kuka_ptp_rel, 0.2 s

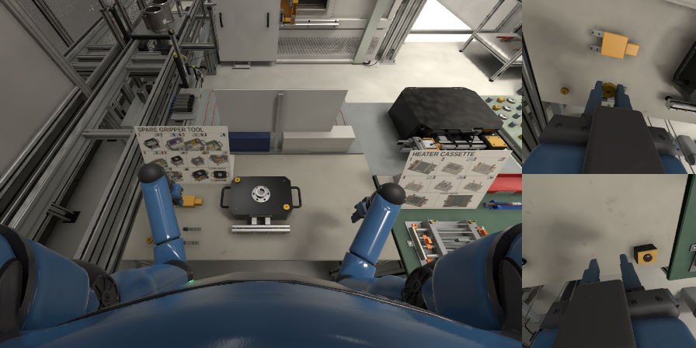R joints 33 -1 109 0 -107 -33, 368 -400 132, 0 0 -100, 0 -100 0, 40. L joints 20 4 105 0 -109 -20, 435 349 146, 0 1 -100, 1 -100 -1, 25. Torso joints 845. Base. Head 0 58. Camera 99 0 906, 53 0 -85, 0 -100 0

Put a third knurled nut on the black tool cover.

L: PTP_REL {A1 -8.04, A2 0.30, A3 -0.14, A4 -0.07, A5 -0.20, A6 7.68}
L: GRIP(12.1)
